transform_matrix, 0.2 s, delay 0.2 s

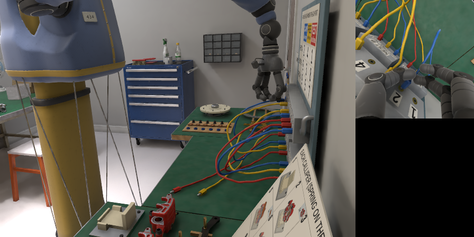R 891 65 225, 6 -11 -99, -74 66 -12, 0, tips 0 -9 158, 15 19 158, -15 8 161. Base. Camera 1048 -1067 499, -42 86 -29, 90 43 -5
matrix: -0.671 -0.738 0.064 0.891 -0.740 0.663 -0.112 0.065 0.040 -0.123 -0.992 0.225; gripper: 0.000; thumb: 0.000 -0.009 0.158; index: 0.015 0.019 0.158; middle: -0.015 0.008 0.161
base: 0.000 0.000 0.000

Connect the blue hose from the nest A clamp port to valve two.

matrix: -0.672 -0.737 0.066 0.905 -0.739 0.664 -0.113 0.067 0.039 -0.124 -0.991 0.226; thumb: 0.000 -0.005 0.155; middle: -0.015 0.001 0.158
